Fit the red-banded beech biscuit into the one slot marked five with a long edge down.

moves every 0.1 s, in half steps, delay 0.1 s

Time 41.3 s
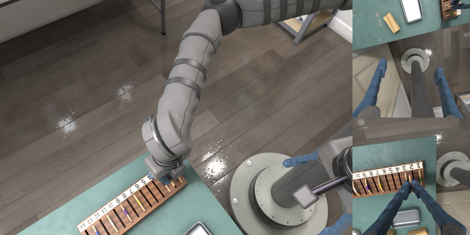C560 R498677304500600500579500561002e530608382 L564628280500600500478500598124e609559209

R451498463
R453506464
R462518471
R475530481
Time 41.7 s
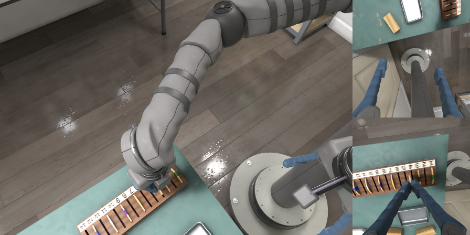C560 R490676298501600500579499561002e530607372 L564628280500600500478500598124e609559210

R487532492
R496526497
R500516498
R500508500
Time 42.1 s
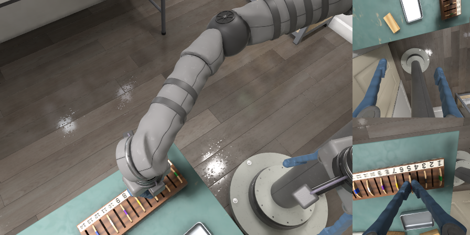C560 R487681296500600500579500561002e532609367 L564628280500600500478500598124e609559210

hold
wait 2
R500502500
R500504502
R500508502
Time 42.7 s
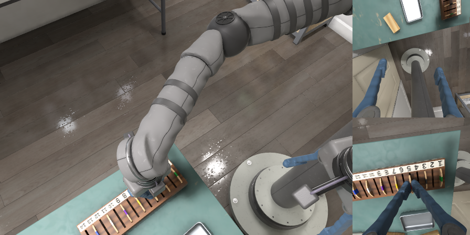C560 R487682296500600500579500561002e532609367 L564628280500600500478500598124e609559209

R500510500
R500512500
R500514500
R500516500
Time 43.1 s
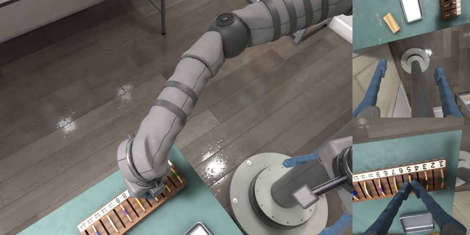C560 R487684296500600500579500561002e532610366 L564628280500600500478500598124e609559209

R500514500
R500510500
hold
R500502500
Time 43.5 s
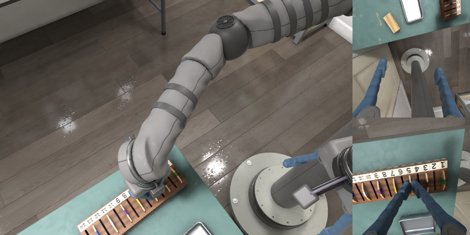C560 R487686297500600500579500561002e533611366 L564628280500600500478500598124e609559210

hold
hold
R500502500500500500512
hold
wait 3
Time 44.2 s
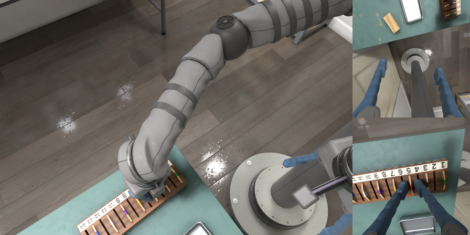C560 R487686297500600500579500561018e533611366 L564628280500600500478500598124e609559210

hold
R500496500
R500488500
R500474500
R500458500
R500442500500500500540
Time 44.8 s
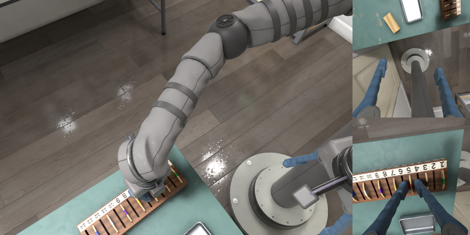C560 R487684296500600500579500561018e532610366 L564628280500600500478500598124e609559209

R500426500500500500540
R500422500500500500540
R500428500500500500540
R500442500500500498536
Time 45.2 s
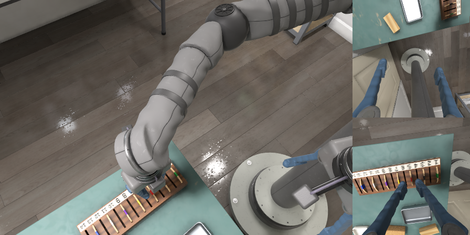C560 R487672296500600500579500561034e530605368 L564628280500600500478500598124e609559209

R500458500
R500474500
hold
hold
